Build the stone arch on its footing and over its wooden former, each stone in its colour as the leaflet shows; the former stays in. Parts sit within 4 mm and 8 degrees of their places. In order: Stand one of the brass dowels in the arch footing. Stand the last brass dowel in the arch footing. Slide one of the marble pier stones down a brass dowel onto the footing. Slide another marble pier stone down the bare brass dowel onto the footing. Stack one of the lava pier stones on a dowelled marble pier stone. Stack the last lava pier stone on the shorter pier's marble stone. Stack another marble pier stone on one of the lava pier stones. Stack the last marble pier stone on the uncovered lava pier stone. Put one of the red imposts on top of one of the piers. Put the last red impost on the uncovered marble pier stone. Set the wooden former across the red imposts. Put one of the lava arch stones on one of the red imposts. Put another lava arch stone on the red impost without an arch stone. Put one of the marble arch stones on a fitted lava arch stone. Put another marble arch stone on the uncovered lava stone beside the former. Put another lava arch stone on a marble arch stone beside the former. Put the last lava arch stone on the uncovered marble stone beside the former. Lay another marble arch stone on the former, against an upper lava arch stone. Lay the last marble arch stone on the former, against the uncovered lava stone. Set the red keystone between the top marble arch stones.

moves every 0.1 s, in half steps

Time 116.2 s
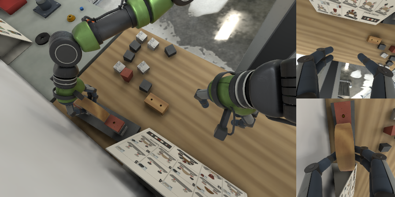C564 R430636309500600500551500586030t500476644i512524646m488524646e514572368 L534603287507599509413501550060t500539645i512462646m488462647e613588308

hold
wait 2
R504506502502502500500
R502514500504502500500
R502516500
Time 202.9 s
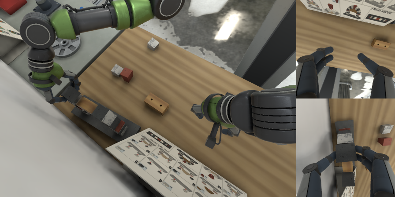C564 R416627318500600500552500586038t500473644i512528646m488528646e503584370 L534626287507599509413501550060t500539645i512462646m488462647e613611308

hold
R506496500
hold
hold
hold
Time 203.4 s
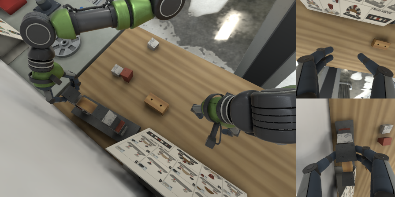C564 R416627318500600500552500586038t500473644i512528646m488528646e503584370 L534626287507599509413501550060t500539645i512462646m488462647e613611308

R504506500504498500500
R506514498
R506516496504498500500
R506514496
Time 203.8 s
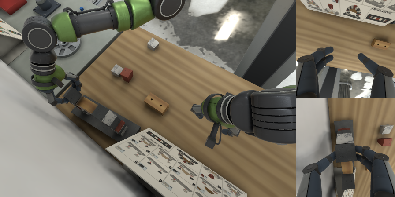C564 R416630317500600502551498586038t500473644i512528646m488528646e503584369 L534626287507599509413501550060t500539645i512462646m488462647e613611308

R506510498502500500500
R506508498
R506504500
R506502500t500515496i500486496m500486496
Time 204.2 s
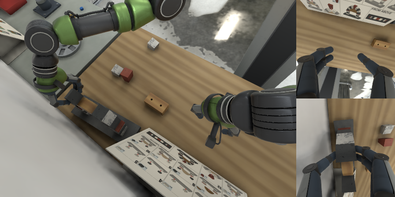C564 R417632317500600502551498586038t500473644i512528646m488528646e503584369 L534626287507599509413501550060t500539645i512462646m488462647e613611308

Rt500505499i500495499m500495499
Rt500499500i500501500m500501500
Rt500498500i500502500m500502500
Rt500497500i500503500m500503500
Rt500497500i500504500m500504500
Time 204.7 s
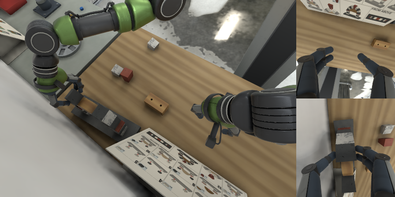C564 R417632317500600502551498586044t500469645i512531646m488531646e504584369 L534626287507599509413501550060t500539645i512462646m488462647e613611308

Rt500493500i500507500m500507500
Ri500505500
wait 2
Rt500498500i500501500
Rt500499501
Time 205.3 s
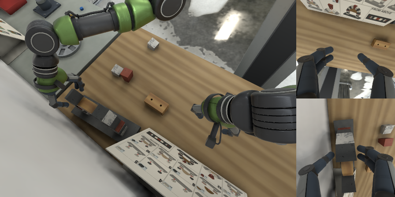C564 R417632317500600502551498586057t500462645i512536646m488537646e504584369 L534626287507599509413501550060t500539645i512462646m488462647e613611308

hold
hold
R504468502
R502442506500500502500
R496436530496498508500
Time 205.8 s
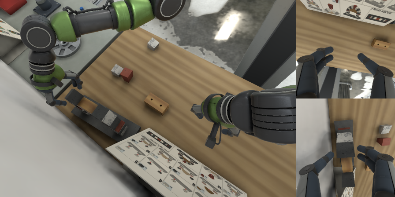C564 R417626317500600502551498586057t500462646i512536646m488537646e503584369 L534626287507599509413501550060t500539645i512462646m488462647e613611308

R491458562494498514500
R495498600492498518500
R506532622494498518500
R522562632496498512500
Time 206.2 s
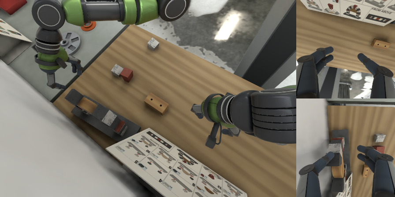C564 R416627333490599498550507587057t500462646i512536646m488537646e508593377 L534626287507599509413501550060t500539645i512462646m488462647e613611308

R538578628
R552586619
R563592611502498498500
R573596601504498494500
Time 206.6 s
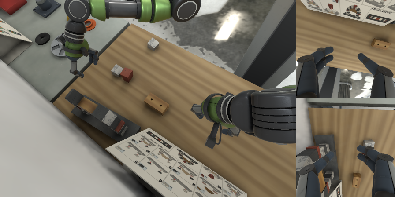C564 R424642354489599498549507587057t500462646i512536646m488537646e519606389 L534626287507599509413501550060t500539645i512462646m488462647e613611308

R577598595504500490500
R579596587504500486500
R577592577502500484500
R563582555502500486500
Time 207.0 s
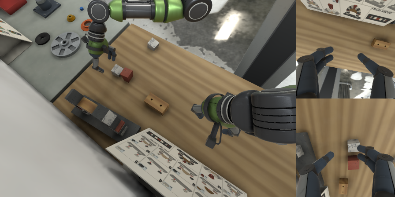C564 R437658368497600499549502587057t500462646i512536646m488537646e531614396 L534626287507599509413501550060t500539645i512462646m488462647e613611308

R542566535
R524544518
R512524508500500498500
hold
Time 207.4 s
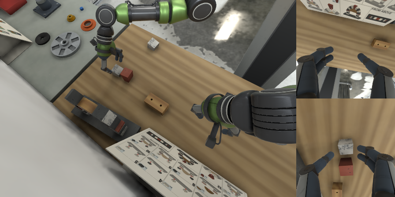C564 R441666371499600500549501587057t500462646i512536646m488537646e536616398 L534626287507599509413501550060t500539645i512462646m488462647e613610308

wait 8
R502498500
hold
hold
R504518500
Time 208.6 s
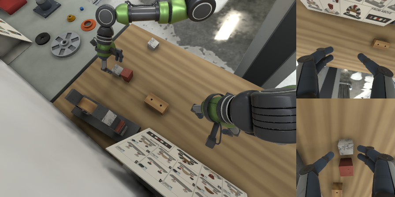C564 R440666371500600500549501587057t500462646i512536646m488537646e535616398 L534626287507599509413501550060t500539645i512462646m488462647e613611308

R506538500502500500500
R506552500
R504548500t500504500i500496501m500496501
R502540500500500500500t500512500i500488501m500488501
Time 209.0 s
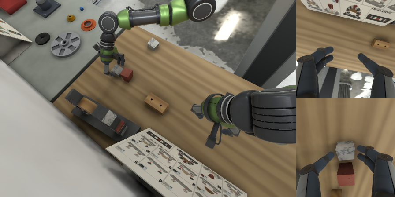C564 R441674371500600500549500587054t500464646i512535647m488535647e536616398 L534626287507599509413501550060t500539645i512462646m488462647e613611308

R502528500t500512500i500488500m500488500
R504516500t500503499i500497499m500497499
Rt500509497i500493498m500493498
Rt500517494i500486496m500487496
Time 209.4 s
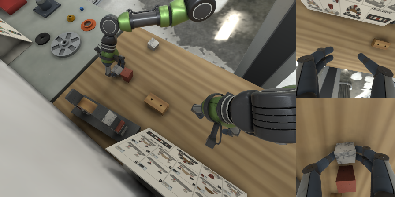C564 R441677371500600500549500587040t500471645i512528646m488528646e535616398 L534626287507599509413501550060t500539645i512462646m488462647e613610308

Rt500522492i500483495m500483495
Rt500521493m500484496
Rt500521493i500483496m500483496
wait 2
R500472500500500502500
R498444496502500506500
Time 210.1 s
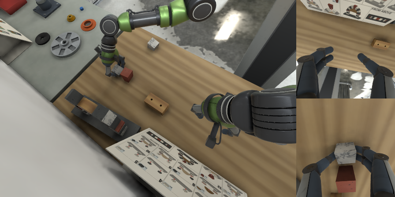C564 R441677371500600501549499587038t500473644i512528646m488528646e535616398 L534626287507599509413501550060t500539645i512462646m488462647e613611308

R492406484510502520500
R492382468516504534500
R493372446521506546500
R499374426523506550500
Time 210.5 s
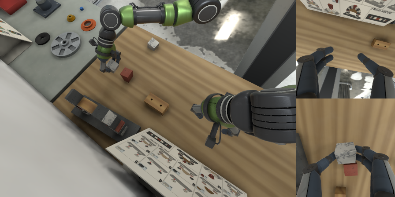C564 R439660367484598508550501586038t500473644i512528646m488528646e541617395 L534626287507599509413501550060t500539645i512462646m488462647e613611308

R503380410523504552500
R505386402523504552500
R505390398521502550500
R505394396521502548500
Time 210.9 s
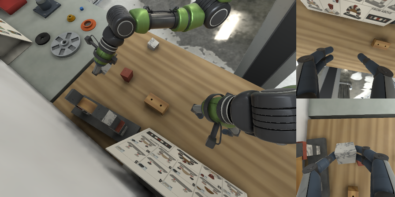C564 R438640352457588522552504585038t500473644i512528646m488528646e546619390 L534626287507599509413501550060t500539645i512462646m488462647e613610308

R503396392521502546500
R499404388523502546500
R482422384527502544500
R464444382529502540500
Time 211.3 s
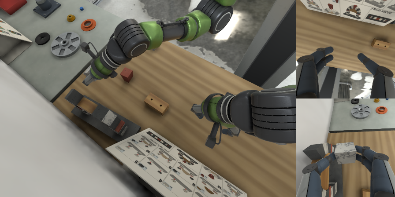C564 R436624333436570533552507585038t500473644i512528646m488528646e545617380 L534626287507599509413501550060t500539645i512462646m488462647e613610308

R449470389528502534500
R443496403524502524500
R455516427518500516500
R469526450512498510500i500482495
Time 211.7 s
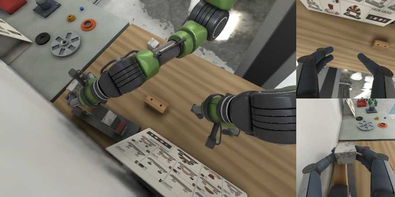C564 R427622316427553543552502585038t500473644i512528646m488528646e537609367 L534626287507599509413501550060t500539645i512462646m488462647e613611308

R486524472
R494516488504498502500
hold
hold
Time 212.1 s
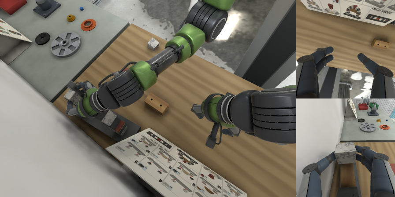C564 R425625312426550544551500586038t500473644i512528646m488528646e536607364 L534626287507599509413501550060t500539645i512462646m488462647e613611308

hold
hold
hold
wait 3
R502504500500502500500
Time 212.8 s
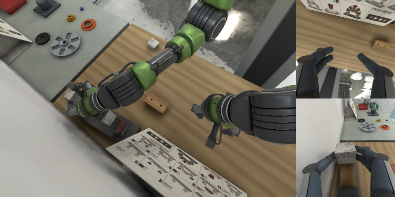C564 R425625312426550544551500586038t500473644i512528646m488528646e536607364 L534626287507599509413501550060t500539645i512462646m488462647e613611308

R502510500500504498500
R504514500
R504512500500504500500
R506512500
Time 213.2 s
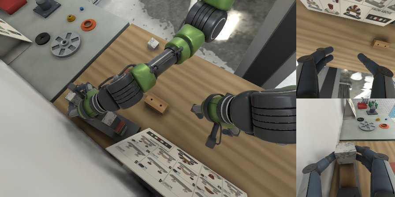C564 R425628312427551546553499585038t500473644i512528646m488528646e535607364 L534626287507599509413501550060t500539645i512462646m488462647e613611308

R504510500
R504504500500500500500
R504502500t500515496i500486496m500487497
Rt500505499i500495499m500495499
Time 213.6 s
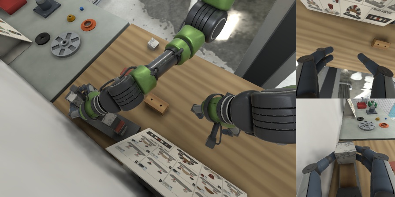C564 R425629312427550546553499585038t500473644i512528646m488528646e535607364 L534626287507599509413501550060t500539645i512462646m488462647e613611308

Rt500499500i500501500m500501500
Rt500498500i500502500m500502500
Rt500497500i500503500m500503500
Rt500496500i500504500m500504500
Rt500493500i500507500m500507500
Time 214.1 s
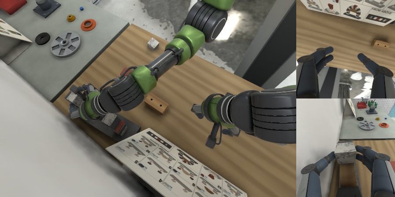C564 R425629312427550546553499585045t500469645i512531647m488531646e535606364 L534626287507599509413501550060t500539645i512462646m488462647e613611308

Rt500494501
Rm500504500
Rt500498501
hold
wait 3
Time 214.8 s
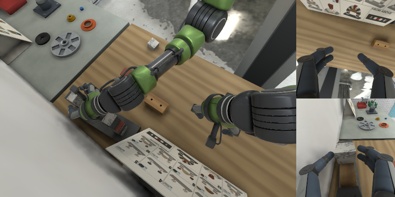C564 R425629312427550546553499585057t500462646i512537646m488537646e535606363 L534626287507599509413501550060t500539645i512462646m488462647e613611308

R512476494
R522456490
R530438492496502496500
R532434502494504492500
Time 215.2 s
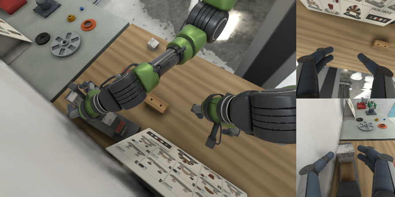C564 R428623311428552546554500584057t500462646i512537646m488537646e536607363 L534626287507599509413501550060t500539645i512462646m488462647e613611308

R528438528486506482500
R527452554478508470500
R527476588469510456500
R529500610465510446500
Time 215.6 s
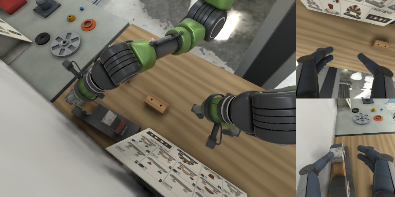C564 R433616320441570541558501582057t500462646i512537646m488537646e536608366 L534626287507599510413501550060t500539645i512462646m488462647e613611308

R534524626465508442500
R540542633465506440500
R546554635467504440500
R550560633467504442500
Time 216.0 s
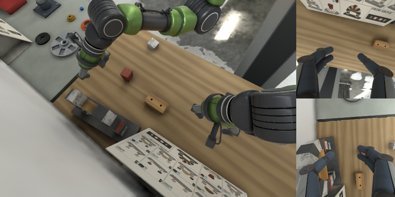C564 R440624342470592526560497580057t500462646i512537646m488537646e534612378 L534626287507599509413501550060t500539645i512462646m488462647e613611308

R554562631467502444500
R558564629467502446500
R562564629467502448500
R566564627467504450500
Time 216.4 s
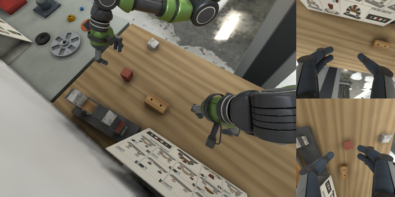C564 R450635363500600507559494581057t500462646i512537646m488537646e536615391 L534626287507599509413501550060t500539645i512462646m488462647e613611308

R570562625467504452500
R574562623467502454500
R576562621467502456500
R578560619467502458500
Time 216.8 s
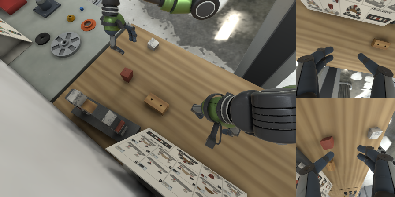C564 R462646384526596488559494581057t500462646i512537646m488537646e540618402 L534626287507599509413501550060t500539645i512462646m488462647e613611308

R584562617465504460500
R585564613466504464500
R583564605468506466500
R579564593472506470500
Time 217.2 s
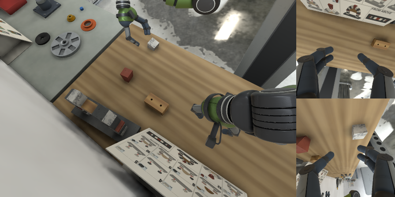C564 R476657402544584469560498580057t500462646i512537646m488537646e545619409 L534626287507599509413501550060t500539645i512462646m488462647e613610308

R561560569478504478500
R543552545486502486500
R524536524
R514520512498500498500
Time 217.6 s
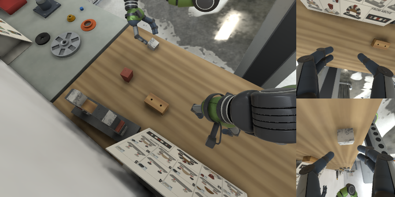C564 R483666410551577461561500579057t500462646i512537646m488537646e546619413 L534626287507599509413501550060t500539645i512462646m488462647e613610307

R506508506
R504502502500500500500
hold
hold
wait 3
